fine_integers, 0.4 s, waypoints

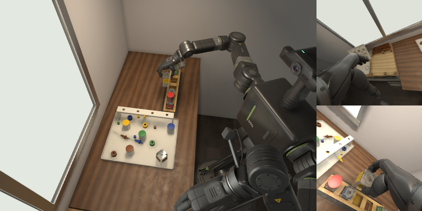R 303 -557 235, 0 0 -100, 92 -38 0, 45, tips 15 16 124, 23 76 125, 6 76 125, -10 42 56, -22 41 51. L 478 234 560, 0 0 -100, -100 0 0, 96, tips 15 12 123, 21 -106 124, 4 -106 125, -13 -107 122, -28 -104 102. Base. Camera 618 339 1154, -17 -59 -79, -96 28 0
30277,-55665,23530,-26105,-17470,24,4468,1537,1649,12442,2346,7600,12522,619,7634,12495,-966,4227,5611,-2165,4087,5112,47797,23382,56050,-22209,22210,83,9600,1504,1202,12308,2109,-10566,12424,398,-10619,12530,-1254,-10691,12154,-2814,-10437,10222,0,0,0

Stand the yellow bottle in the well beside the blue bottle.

24429,-60519,18023,-25773,-17959,-68,3062,1621,3660,12047,2247,6478,12345,595,6603,12226,-975,4243,5590,-2095,4009,5203,47733,23386,56072,-22215,22221,21,9600,1504,1202,12308,2109,-10566,12423,398,-10619,12530,-1254,-10691,12154,-2814,-10437,10222,31,0,3
